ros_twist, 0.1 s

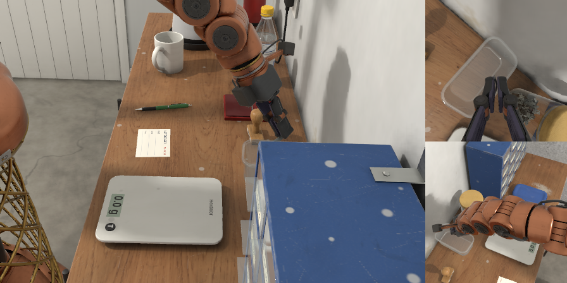R 564 507 124, 42 31 -85, 91 -10 41, 3. Camera 975 -112 628, -56 58 -59, 70 71 3

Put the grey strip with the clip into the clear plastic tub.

twist: {linear: {x: -0.005, y: 0.007, z: -0.017}, angular: {x: -0.05, y: 0.09, z: 0.09}}
gripper: {position: 0.000}
